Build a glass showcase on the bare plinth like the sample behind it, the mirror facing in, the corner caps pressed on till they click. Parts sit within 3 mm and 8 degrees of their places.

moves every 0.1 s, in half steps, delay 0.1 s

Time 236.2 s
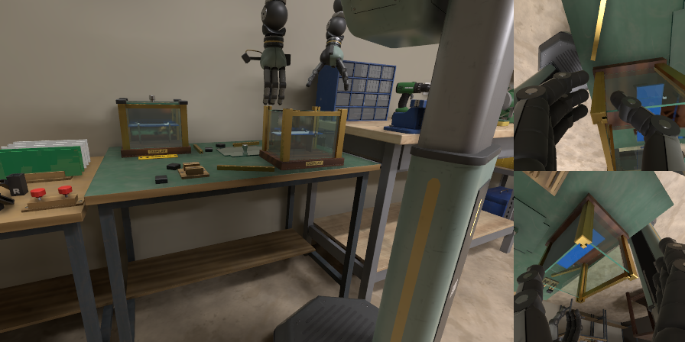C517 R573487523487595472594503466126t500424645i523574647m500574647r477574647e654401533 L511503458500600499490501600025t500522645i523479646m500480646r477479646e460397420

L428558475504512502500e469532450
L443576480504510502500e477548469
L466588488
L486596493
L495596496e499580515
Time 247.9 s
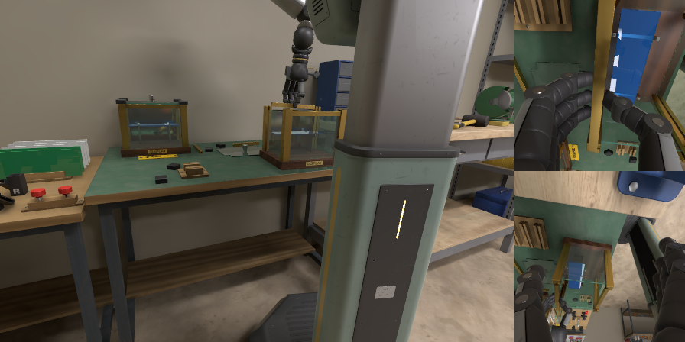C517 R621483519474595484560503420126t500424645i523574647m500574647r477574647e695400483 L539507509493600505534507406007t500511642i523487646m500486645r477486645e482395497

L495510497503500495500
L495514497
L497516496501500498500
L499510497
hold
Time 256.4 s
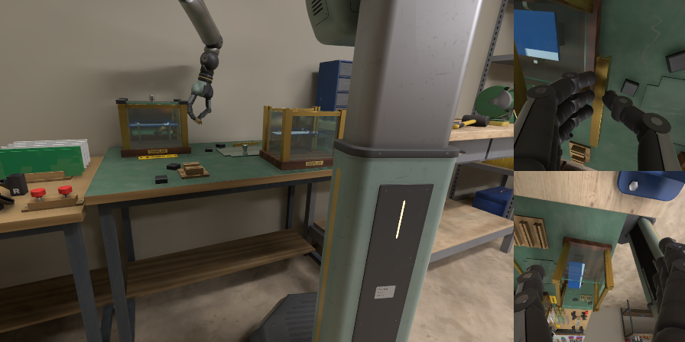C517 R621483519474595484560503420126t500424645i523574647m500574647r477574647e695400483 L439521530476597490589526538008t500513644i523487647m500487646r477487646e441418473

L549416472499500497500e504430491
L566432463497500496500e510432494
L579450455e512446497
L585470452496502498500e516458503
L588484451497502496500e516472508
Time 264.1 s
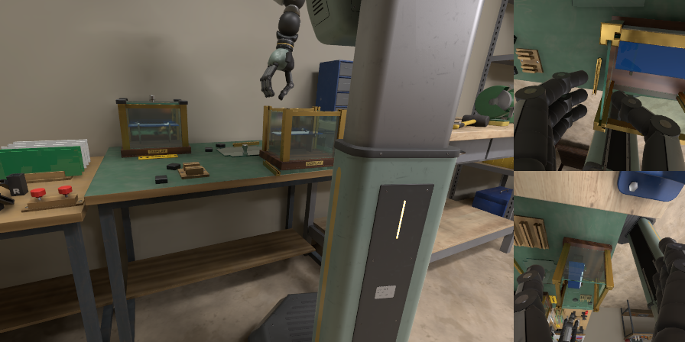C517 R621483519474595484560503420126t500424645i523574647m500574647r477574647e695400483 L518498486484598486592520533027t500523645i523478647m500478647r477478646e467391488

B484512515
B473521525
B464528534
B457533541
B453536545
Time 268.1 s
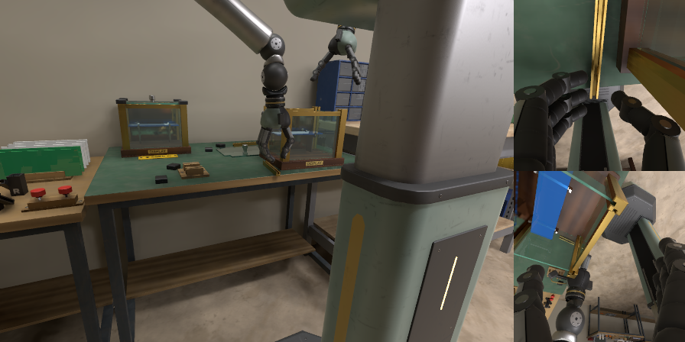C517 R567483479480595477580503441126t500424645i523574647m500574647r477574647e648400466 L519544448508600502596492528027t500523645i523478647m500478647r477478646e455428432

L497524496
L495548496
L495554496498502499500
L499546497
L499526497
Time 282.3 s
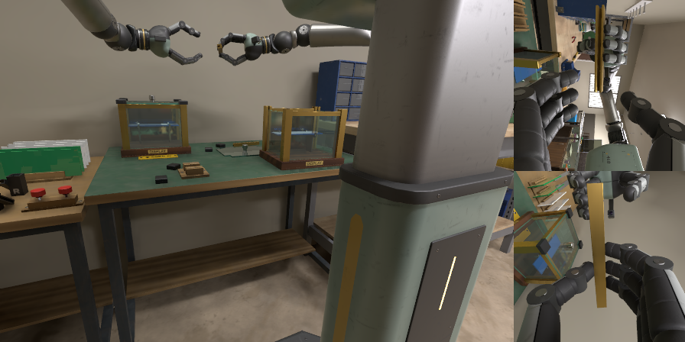C517 R469462508402518488482402501007t500487643i523513646m500512646r477511646e609448481 L450461485591500541500400501049t500534645i523467646m500467647r477467646e405435374

R538522480510500474500 L509506500471500515500t500511500i500490500m500490500r500490500
R544524477513498468500t500520490i500487494 L509506500464500520500t500512500i500488500m500488500r500488500
R546528478512498466500 L510506502461498521500t500512500i500488500m500488500r500488500
R544528477512498466500 L510508502461496521500t500513500i500488500m500488500r500488500
R544530477512496466500 L508510502461494521500t500513500i500488500m500488500r500488500
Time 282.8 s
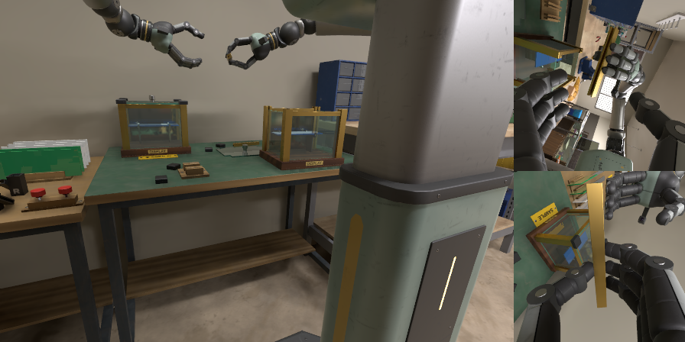C517 R479469503410543491458410492007t500487643i523513646m500512646r477511646e615440482 L452463486589525538514405529075t500547645i523454647m500454647r477454646e404423377

R544528477512496466500 L506508501464492520500t500513500i500488500m500488500r500488500
R542528476510496465500 L509508500464492520500t500513500i500488500m500488500r500488500
R542528476510494465500e485458508 L511508501463492522500t500513500i500489500m500489500r500489500
R542530476510494465500 L513508502464490525500i500489500m500489500r500489500
R544528477510494465500 L513508502465488523500t500511500i500490500m500490500r500490500
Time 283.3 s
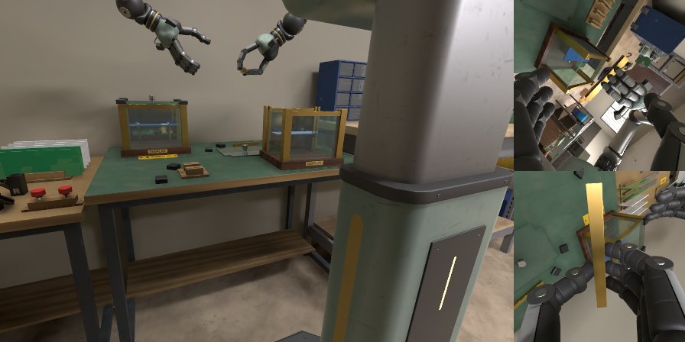C517 R491479497429570494432429481007t500487643i523512646m500512646r477511646e615429484 L453467487579554530527426562112t500565645i523436647m500436647r477436647e408409384

R543530474510494465500 L511508501465486523500i500494500
R542530476510494465500 L510510502466486524500m500498500
R542530476509494467500 L510508502468486525500
R541530475507494466500 L510508502470484526500
R540530477507494466500e454458505 L511510501470484526500
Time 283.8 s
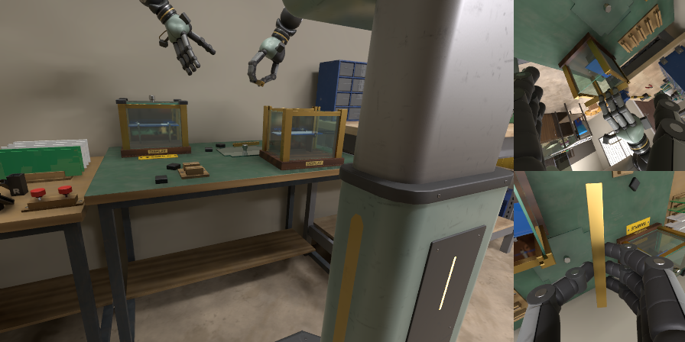C517 R503488491455589498415456471007t500487643i523512646m500512646r477511646e608422486 L455471487561577517530457585126t500576645i523426647m500426647r477426647e416397395

R540530477507492466500e448440502 L513510502471482528500e558464556
R542530476508492464500e443440499 L511508501471480528500
R541530475507494466500e436444496 L510508502474482527500
R532532480504496473500e447460495 L509512500478484523500
R521524488501496483500e461472495 L508506502484486519500
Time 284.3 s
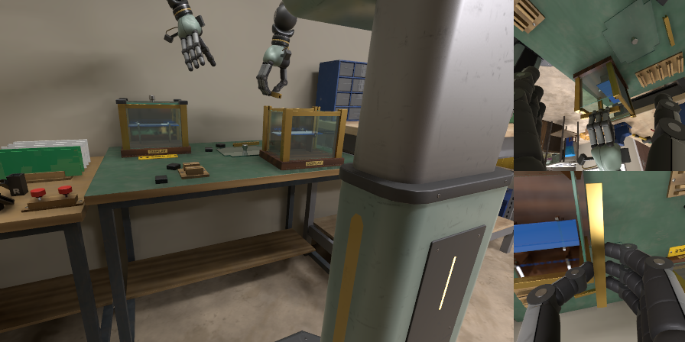C517 R514497485486599503408488463007t500487643i523512646m500512646r477511646e595408486 L457474488538592503521489597126t500576645i523426647m500426647r477426647e430389408

R512516494500498491500i500487495r500486494e475492497 L505502498492492512500
R504508497e489500499
L502498496
R500498496
hold
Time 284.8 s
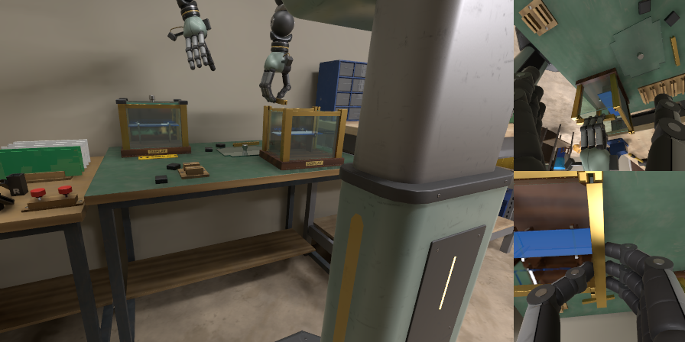C517 R517502484494600503408496462007t500487643i523513646m500512646r477511646e590405485 L458475488529596498514498599126t500576645i523426647m500426647r477426647e436387413

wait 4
L500500496
hold
hold
hold
R502504501500500504500
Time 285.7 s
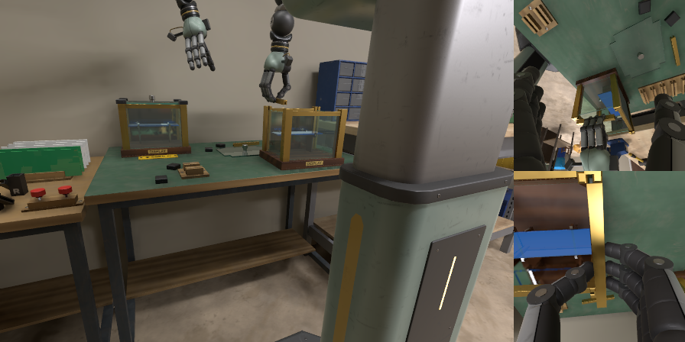C517 R517502484494600503408496462007t500487643i523513646m500512646r477511646e590405485 L457476488530596498515498599126t500576645i523426647m500426647r477426647e435387413

R504506502498500508500
R505506503
R504504502498500504500
R502506496
R501510494
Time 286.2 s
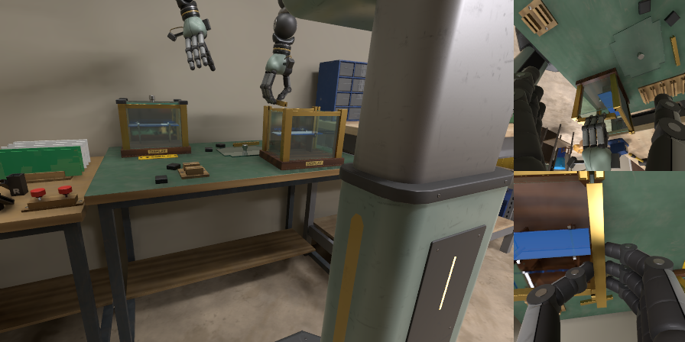C517 R517503484490599502408491462007t500487643i523513646m500512646r477511646e593406485 L458476488529596498515498599126t500576645i523426647m500426647r477426647e435387413

R502512492
R503512493
R502512496498500499500
R501510498496500498500
R500508500496500498500
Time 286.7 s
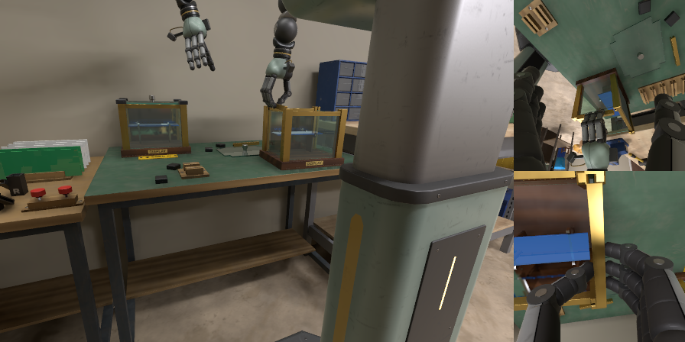C517 R518507483490599501408491462007t500487643i523513646m500512646r477511646e593409486 L457476488529596498515498599126t500576645i523426647m500426647r477426647e435387413

R500508500495500497500
R500506500495500497500
R499506502496500498500
R500512500496500500500
R501516498
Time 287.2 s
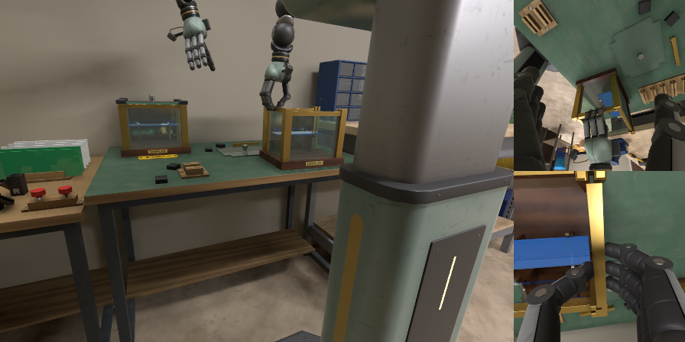C517 R517509484492600497408492462007t500487643i523513646m500512646r477511646e591410486 L457476488529596498515498599126t500576645i523426647m500426647r477426647e435387413

R501510498500500500500
hold
hold
hold
R501502498
R501504498
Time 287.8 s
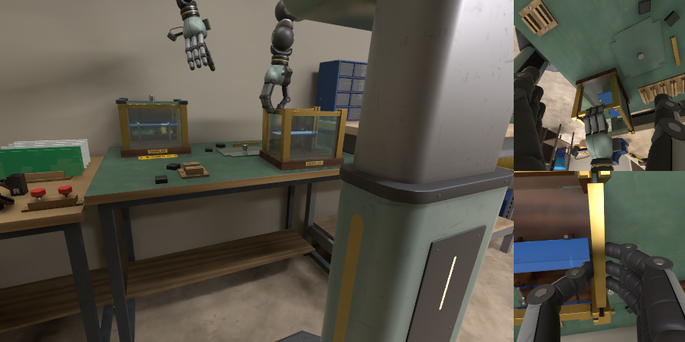C517 R517512484492600496408491463007t500487643i523513646m500512646r477511646e591412486 L457476488529596498515498599126t500576645i523426647m500426647r477426647e435387413

R501504498
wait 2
Rt500510496i500493497m500493497r500493497 L501498498t500496500i500504500m500503500r500504500
R501502498t500499500i500499500m500499500r500499500 L501496498t500493500i500507500m500507500r500507500
Ri500501500m500501500r500501500 Lt500490500i500510500m500509500r500510500
L501496498t500490499i500510499m500510499r500510499
R501500498t500500499i500501500m500501500r500501500 Lt500491499i500510499m500510499r500510499
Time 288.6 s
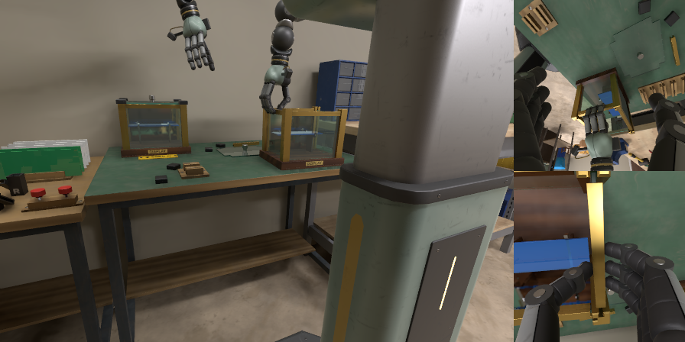C517 R517512484492600496408491462010t500485644i523514646m500513646r477512646e591412486 L457475488529596498515498599115t500568646i523435647m500435647r477435647e436387413

Ri500501500m500501500r500501500 Lt500493500i500510500m500510500r500510500
Rt500496500i500505500m500505500r500506500 Lt500494500i500511500m500510500r500511500
R501494498t500493501i500506500m500506500r500507500 Lt500494500i500511500m500511500r500511500
R501472498t500492501 Lt500493499i500512500m500512500r500512500
R502448496t500496501m500503501 Lt500492499i500511500m500512500r500512500
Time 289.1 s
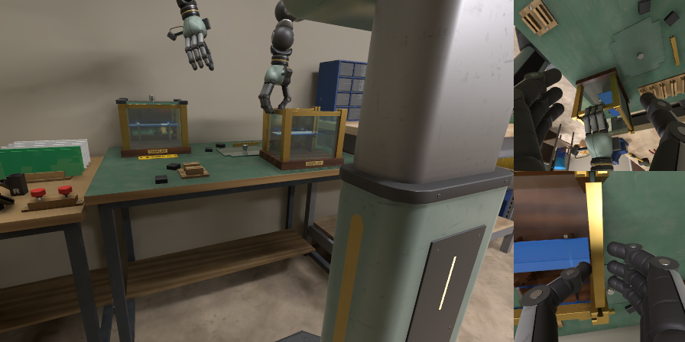C517 R517511484492600496408491462019t500481644i523519646m500518646r477518646e591412486 L457475488529596498515498599089t500557646i523451646m500451647r477451646e436387413

R502440496r500502500e504464495 Lt500491499i500512500m500511500r500512500
R502448496e504466495 Lt500491500i500512500m500511500r500512500
R501468498 Lt500490500i500512500m500512500r500512500
R501488498 Lt500490500i500512500m500512500r500512500
Lt500490500i500512500m500512500r500512500
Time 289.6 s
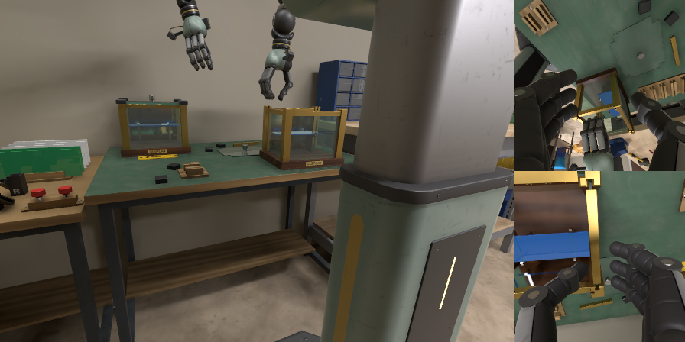C517 R517499484492600496408491462024t500478645i523520646m500520647r477520646e593405485 L457475488530596498515498599060t500546645i523468647m500468647r477468647e435387413

Lt500490500i500505500m500507500r500505500
Lt500489500i500505500m500505500r500505500
Lt500488500i500504500m500504500r500503500
Lt500488500r500503500
L502498496t500498500i500501500m500501500r500501500
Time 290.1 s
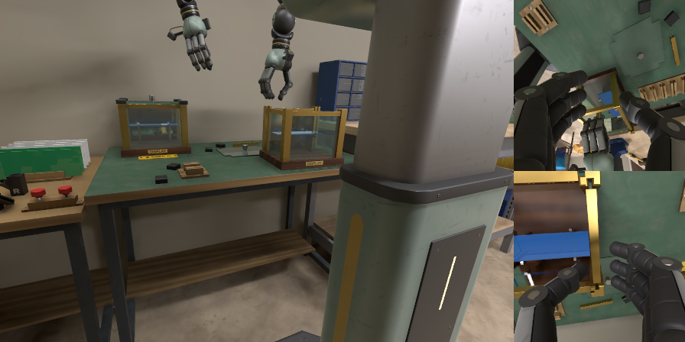C517 R517499484492600496408491462024t500478645i523520646m500520647r477520646e593404485 L457475488529596498515498599035t500531645i523478647m500478647r477478647e435387413

R499500497 L502498496t500494498i500504499m500505499r500505499
Lt500498500i500501500m500501500r500501500
Lt500495500
Li500499500
Lt500496499i500501499m500501499r500501499 B502498498
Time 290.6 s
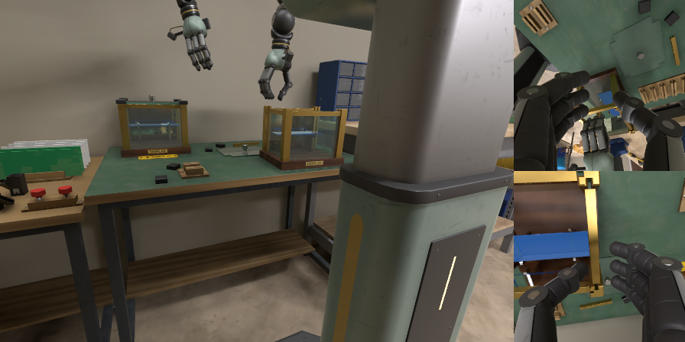C517 R517499484492600496408491462024t500478645i523520646m500520647r477520646e593405485 L457475488530596498515498599027t500525645i523480646m500480647r477480646e435387412

Lt500488496i500506498m500506498r500506498 B509493491
Lt500499500i500499500m500499500r500499500 B519484481
R506502505 Li500498501 B528476471
Lt500504502 B536469464
Lr500498501 B540465460
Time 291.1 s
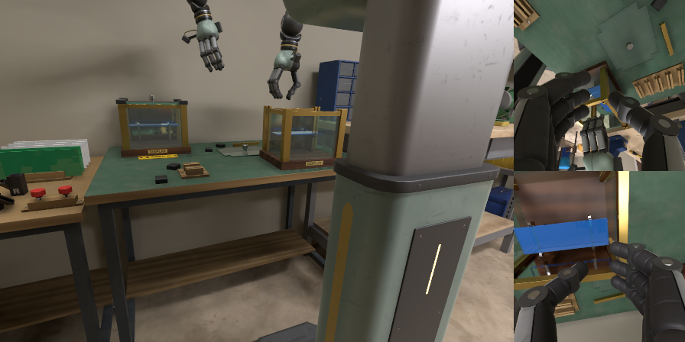C517 R525499493492600497406492467024t500478645i523520646m500520647r477520646e602405492 L466475500530595497520497598021t500520644i523481646m500481646r477481646e442387428

B543461456
R501496494502500501500 B542462456
B539466460
B535469463
L495496491500500500500 B528475470
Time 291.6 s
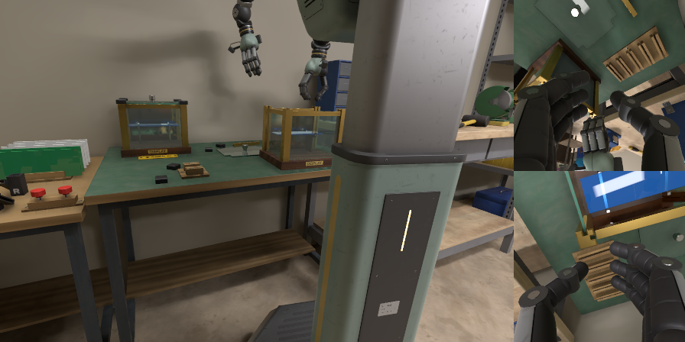C517 R562500527491600498402491484024t500478645i523520646m500520647r477520646e633405510 L505475545528596491537498593024t500522645i523480646m500480646r477479647e463387472

L496498494 B520482479
B512490488
hold
hold
hold
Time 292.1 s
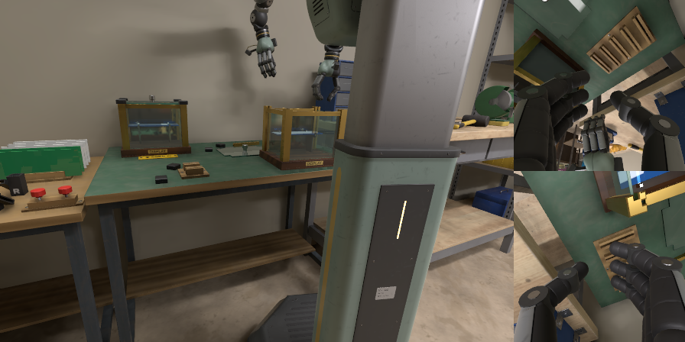C517 R574500536491600498401491490024t500478645i523520646m500520647r477520646e647404516 L518475556527596489542498591024t500522645i523480646m500480646r477479647e475387489

hold
hold
hold
hold
hold
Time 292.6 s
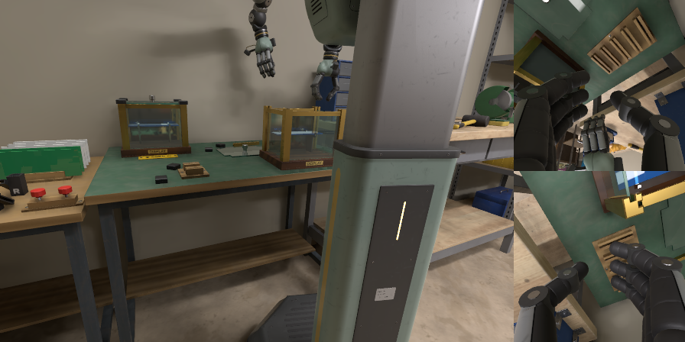C517 R574500536491600499401491490024t500478645i523520646m500520647r477520646e646405516 L517475556528596489542498591024t500522645i523480646m500480646r477479647e475387490

hold
hold
R512496493501482503500t500496500i500504500m500504500r500504500 L489528499497488505500
R526492488500464504500t500493500i500507500m500508500r500507500 L479560503498476510500
R535488486502450505500t500490500i500510500m500511500r500510500 L470584503496468514500
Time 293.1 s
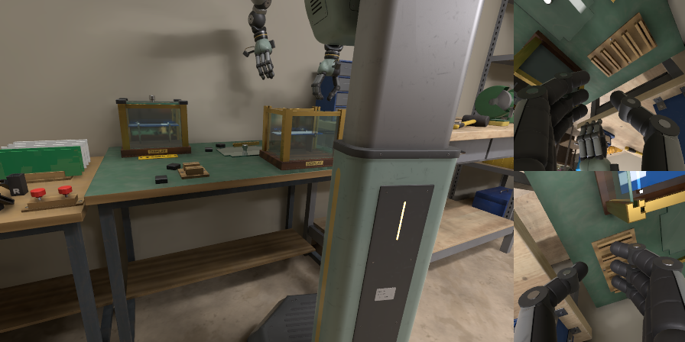C517 R575499535490599498403490480027t500477645i523522646m500522647r477522646e648404515 L515479556526596490536500593024t500522645i523480646m500480646r477479647e475388490

R538486480503442508500t500488500i500511500m500512500r500511500 L463592503495462515500
R540484477505436509500t500487500i500512500m500512500r500512500 L460602501497458516500
R540484477505438509500t500487500i500512500m500512500r500512500e544486477 L462596502499460515500
R539484479505438509500t500487500i500512500m500512500r500512500e542486476 L462596502499460515500
R539484479505438509500t500487500i500512500m500512500r500512500e543490474 L461598503499458515500e503578517
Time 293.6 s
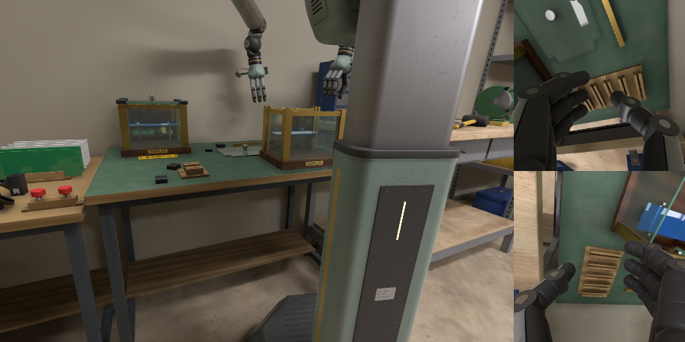C517 R586495530485599495429486431061t500460645i523538647m500539647r477538647e661401510 L505505558515599494500506600024t500522645i523480646m500480646r477479647e473403494

R541486479506438510500t500487500i500512500m500512500r500512500e544492472 L461600503501458516500
R541486479507438512500t500487500i500512500m500512500r500512500 L461600503502460514500
R541486479507438512500t500487500i500512500m500512500r500512500 L463596504503462512500
R541484479508438511500t500487500i500512500m500511500r500512500 L466592502505462513500
R539484479508438511500t500488500i500512500m500511500r500512500 L473580501504470511500
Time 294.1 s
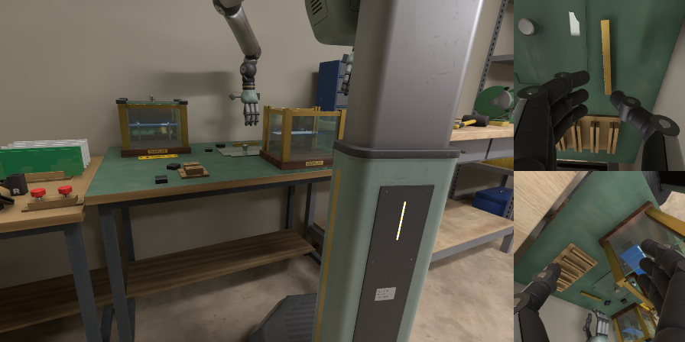C517 R595492525479597492475487404093t500444645i523555647m500555647r477554647e675400501 L495531560505600498465504594024t500522645i523480646m500480646r477479647e474423496

R538486480510438511500t500489500i500512500m500511499r500512500 L482558500504482506500
R539486479512438512500t500488500i500511500m500512500r500511500e536498466 L492530498
R536484480511442514500t500492501i500508500m500509500r500508500e535494464 L497506496502498501500
R531488481508452511500t500494500m500505500e526500473
R525490485507462508500i500501500r500501500
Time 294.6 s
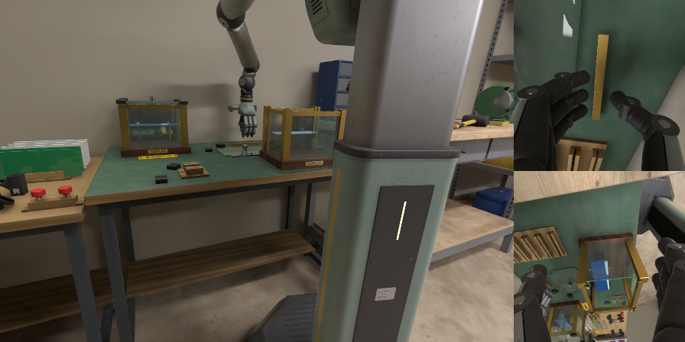C517 R607488520473596488538499407126t500426646i523574647m500574647r477574647e686399491 L491544560500600500450500587024t500522645i523480646m500480646r477479647e477433497

R511494492505478504500
hold
R499498497
R499498497
hold
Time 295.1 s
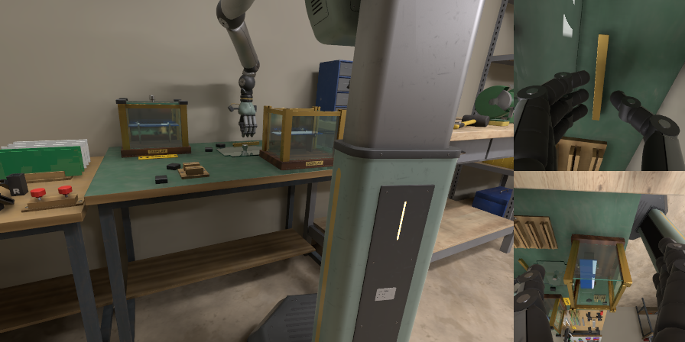C517 R610487519472595487550502413126t500425645i523574647m500574647r477574647e690400487 L491544561500600500450500587024t500522645i523480646m500480646r477479647e477433497

L499498497
L502510501
L507532503500502500500
L509548504
L504552500
L502540496
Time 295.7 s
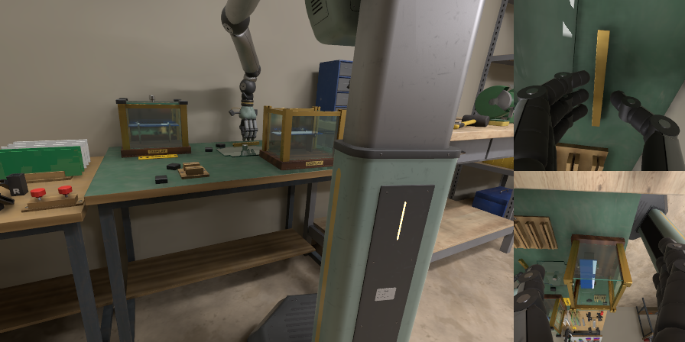C517 R610487519472595487550502413126t500425645i523574647m500574647r477574647e690400487 L492550562500600500451500587024t500522645i523480646m500480646r477479647e482438498

L499516497
hold
hold
hold
L497500496t500497500i500503500m500503500r500503500
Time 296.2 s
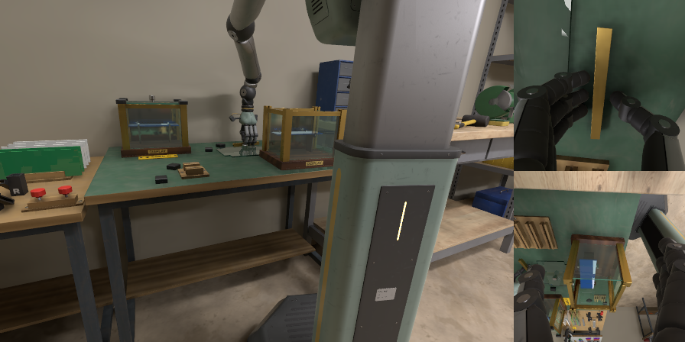C517 R610487518472595487550502413126t500425645i523574647m500574647r477574647e690400487 L493555562500600500451500587024t500522645i523480646m500480646r477479646e486443497

L497498496t500496500i500505500m500504500r500505500
Lm500504500
Lt500496500i500505500m500504500r500505500
Lt500496500i500505500m500504500r500505500
Lt500496500i500505500m500504500
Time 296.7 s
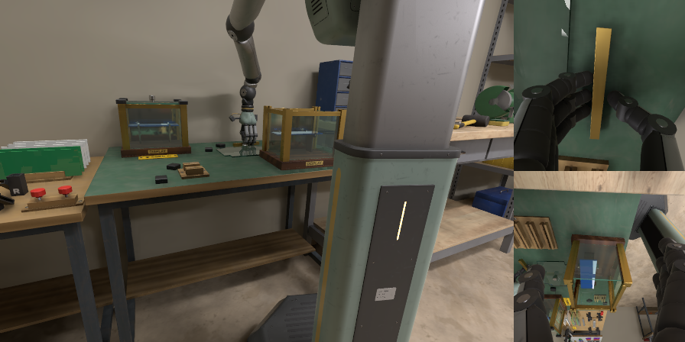C517 R610487519472595487550502413126t500425645i523574647m500574647r477574647e690400487 L493555562500600500451500587017t500518645i523485647m500484646r477483646e485442497

Lt500496500i500505500m500505500r500505500
Lt500501500i500505500m500505500r500505500
L500492496t500501500i500500499m500505500r500499500
L500468496t500494498i500503499m500502499r500502499
L499438497t500482493i500507497m500505497r500507497e473466501
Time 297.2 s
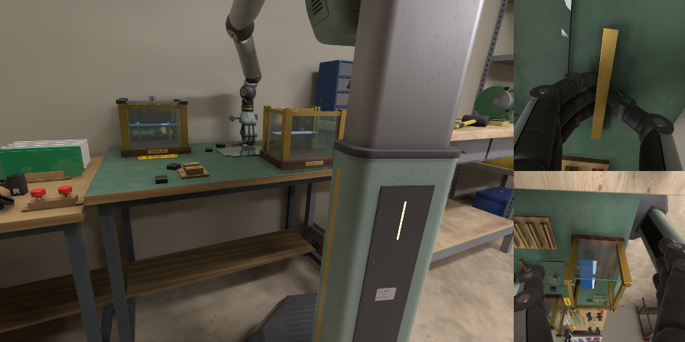C517 R610487519472595487550502413126t500425645i523574647m500574647r477574647e690400487 L493555562500600500451500587011t500518645i523490647m500489647r477488647e485442497

L499410497t500474487i500512495m500510495r500512495e468446502
L500396496t500475487i500514494m500512494r500513494e469434501
L499386497m500513494r500514494
L501390494
L509388491498506499500
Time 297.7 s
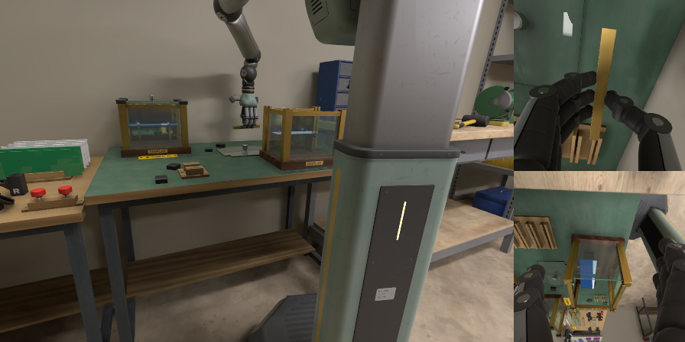C517 R610487519472595487550502413126t500425645i523574647m500574647r477574647e690400487 L493534562500600501451499587007t500514644i523490646m500489646r477488646e474426496

L521392483498512499500i500515494
L537402469497522501500
L552420456497532501500
L568438446496542500500
L578458438496550498500e514454498
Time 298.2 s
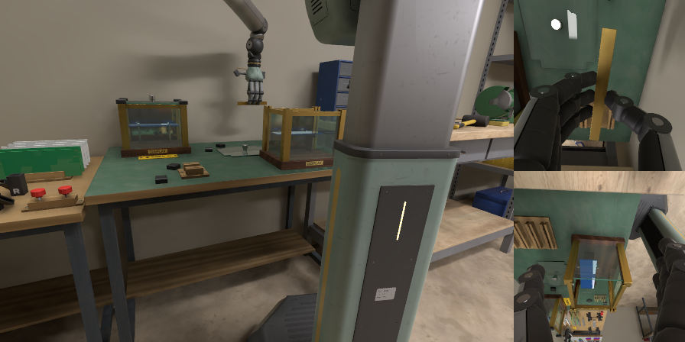C517 R610487519472595487550502413126t500425645i523574647m500574647r477574647e690400487 L500504555499600500466500594007t500514644i523490647m500489646r477488646e468408493

L584478431496554498500e522452500
L584490429496554500500
L584496429496554500500
L585498432495554497500
L587498428495554497500
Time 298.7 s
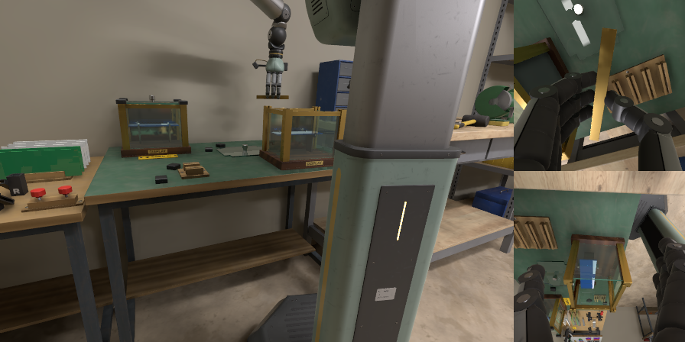C517 R610487519472595487550502413126t500425645i523574647m500574647r477574647e690400487 L523499538498600497515503599007t500514644i523490647m500489646r477488646e473398493

L585498428496554498500
L585496428495554496500
L584498431495552496500
L586498430495554496500e566490514
L584498429495554497500
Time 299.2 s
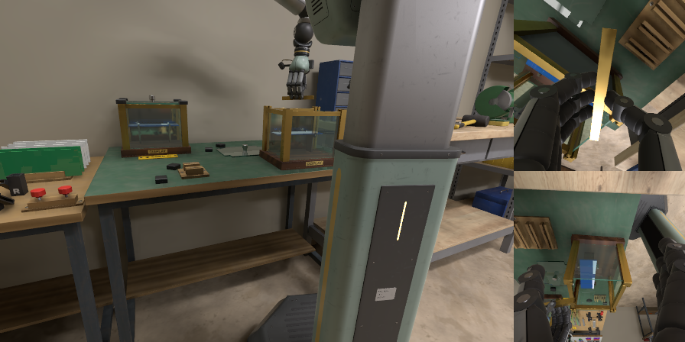C517 R610487519472595487550502413126t500425645i523574647m500574647r477574647e690400487 L547498519497600494562506578007t500514644i523490647m500489646r477488646e486396497

L585498428495554497500
L580502434495550496500t500477488i500515492
L562506448497540496500
L540510463499528497500
L519510478499516497500
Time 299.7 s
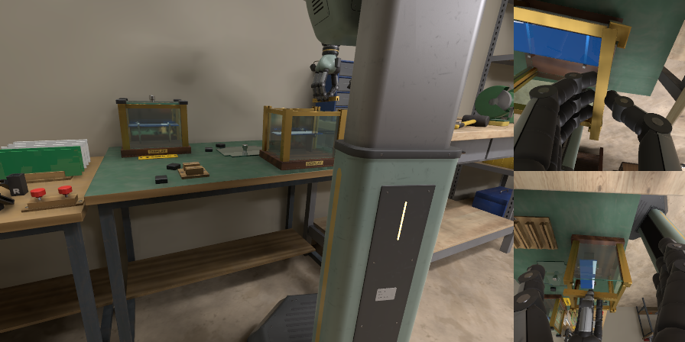C517 R610487519472595487550502413126t500425645i523574647m500574647r477574647e689400488 L569499502496600492591507541007t500514644i523490646m500489646r477488646e505395499

L503506493
L498502499
hold
hold
hold
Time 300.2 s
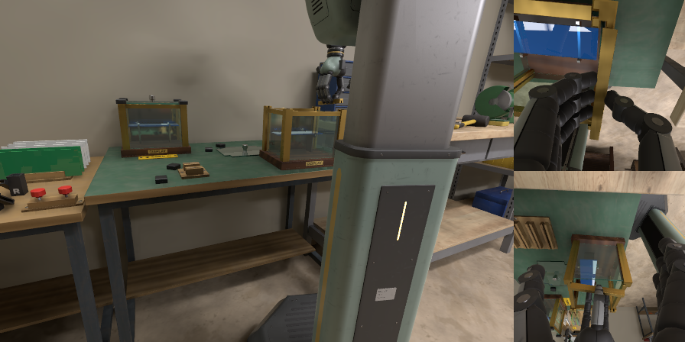C517 R610487519472595487550502413126t500425645i523574647m500574647r477574647e689400488 L572501499496600491594506534007t500514644i523490646m500489646r477488646e508396500

L497498496
hold
L495500496500498500500
L495504491501496503500
L495504491503494504500
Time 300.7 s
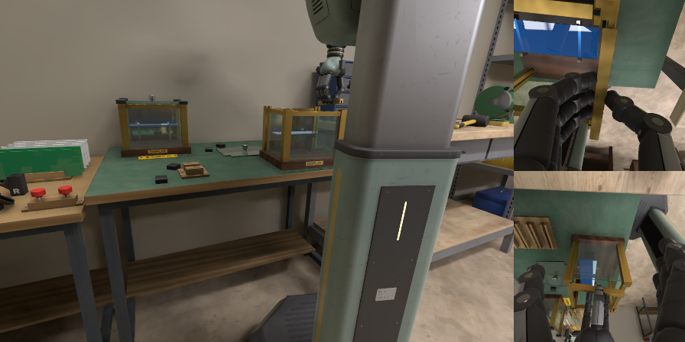C517 R610487519472595487550502413126t500425645i523574647m500574647r477574647e689400488 L571502499496600491593507535007t500514644i523490646m500489646r477488646e507396500

L495504491
L496502494502498501500
L495502496502498501500
L496506498
L497512501
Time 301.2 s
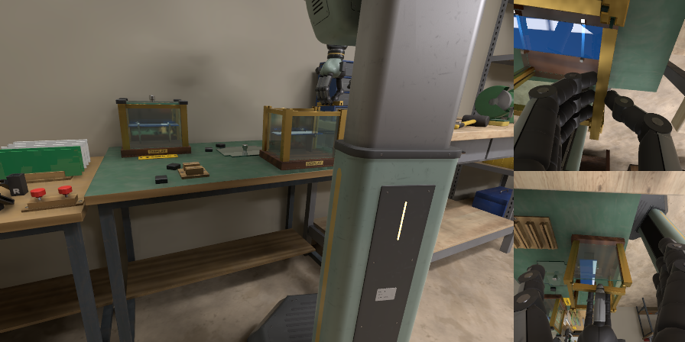C517 R610487519472595487550502413126t500425645i523574647m500574647r477574647e689400488 L571503498495600493592508538007t500514644i523490646m500489646r477488646e508397500

L496514503
L496512503
L498510499502500501500
L498510495505500503500
L499508493505500503500
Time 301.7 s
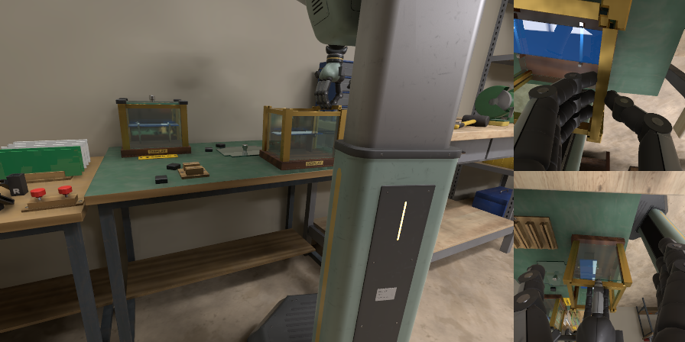C517 R610487519472595487550502413126t500425645i523574647m500574647r477574647e689400488 L570507499494600494592508538007t500514644i523490646m500489646r477488646e509399501

L501506494505500503500
L499506497506500501500
L497508496506500501500
L498512495
L498514495
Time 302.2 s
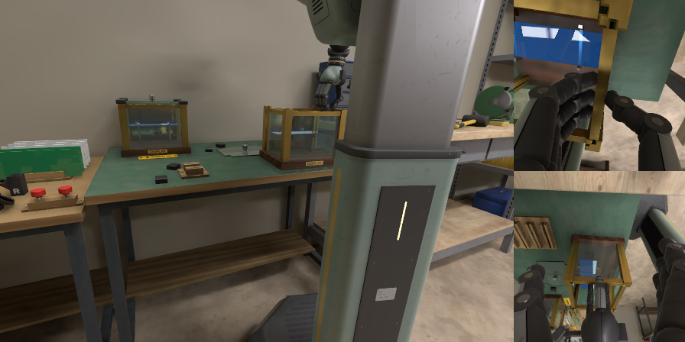C517 R610487519472595487550502413126t500425645i523574647m500574647r477574647e689400488 L571509498492600499592508539007t500514644i523490646m500489646r477488646e512400501

L499508497
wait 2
Lt500483492i500511496m500510496r500511496
Lt500494498i500504499m500503499r500504499
L496500498t500501500i500499500m500499500r500499500
hold
Li500499500m500499500r500499500
Lt500501500m500499500r500499500
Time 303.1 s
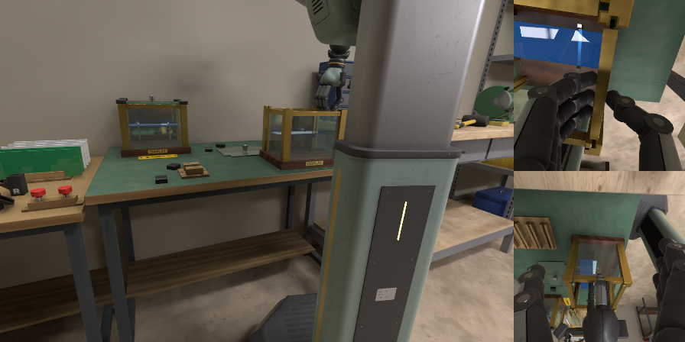C517 R610487519472595487550502413126t500425645i523574647m500574647r477574647e689400488 L571511498492600499592508539010t500516645i523489646m500488646r477487647e512401501

Lt500503500i500497500m500497500r500497500
L499494497t500507500i500491500m500493500r500493500
L499480497t500507500r500494500
L499464497t500504500
L497458496
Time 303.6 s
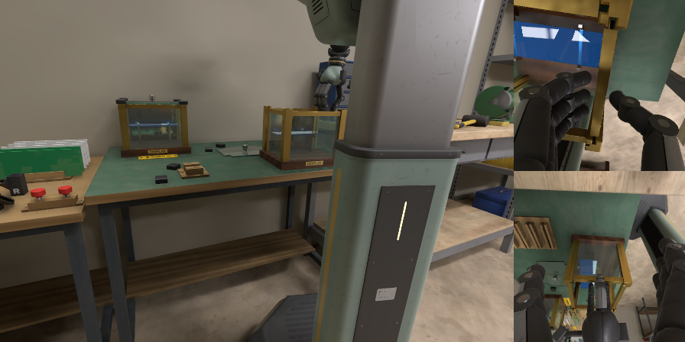C517 R610487519472595487550502413126t500425645i523574647m500574647r477574647e689400488 L571509498492600499592508539021t500521645i523482646m500482646r477481647e512400501

L498462495m500499500
L499478497
hold
hold
hold
hold
